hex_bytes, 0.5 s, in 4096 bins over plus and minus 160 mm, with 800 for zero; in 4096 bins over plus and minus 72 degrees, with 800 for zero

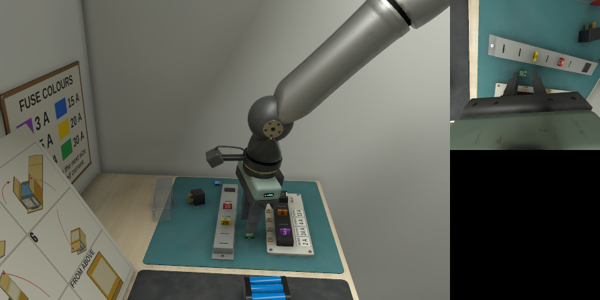R 50 427 696, -13 98 17, -25 -19 95, 28. Camera 464, 0 37 93, 100 -1 0

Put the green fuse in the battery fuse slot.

8017C67D26925E7301BF6
